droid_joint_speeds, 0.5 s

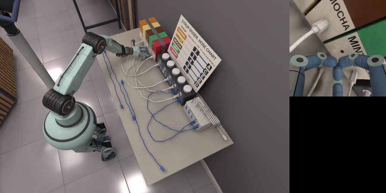R joints -38 62 80 57 -43 27, 672 368 53, 91 1 -42, 22 -86 46, 5, tips 0 -11 133, 9 5 132, -9 5 132. Torso joints 316. Base. Camera 246 -564 1086, 20 45 -87, 91 -40 -1

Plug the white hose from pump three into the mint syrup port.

[-0.02, -0.09, 0.11, 0.06, 0.03, -0.02, 0.81, 0.000, -0.026, 0.000, 0.022, 0.013, 0.000, -0.020, 0.013, -0.001, 0.000, 0.000, 0.000, 0.000]
